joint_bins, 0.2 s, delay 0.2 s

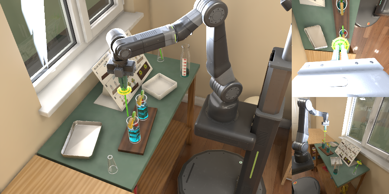R joints -44 22 71 0 86 -56, 447 284 370, 0 0 -100, -98 -18 0, 5. Torso joints 469. Base. Camera -104 1158 1220, 34 -66 -67, -91 -41 -6

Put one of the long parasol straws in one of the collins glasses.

128 128 129 128 127 128 10 128 128 128 128
